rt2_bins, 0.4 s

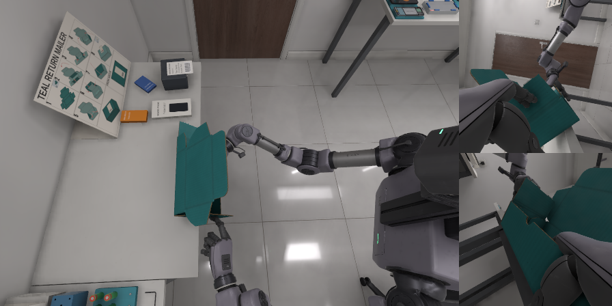R 697 -18 783, 56 59 -59, -6 73 68, 96, tips 16 -8 124, 26 105 124, 5 107 125, -16 107 122, -39 101 104. L 584 201 865, 74 -34 -58, 6 89 -45, 96, tips 16 12 123, 26 -104 125, 5 -106 125, -11 -40 66, -27 -37 59. Base. Camera 528 241 1667, 9 -39 -91, -95 -30 3

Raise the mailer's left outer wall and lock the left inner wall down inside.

0 128 128 128 128 128 128 33 128 128 128 128 128 128 128 128 128 128 128 128 128 128 128 129 125 130 128 128 128 0 127 126 129 127 132 129 128 129 128 128 128 128 128 128 128 128 128 128
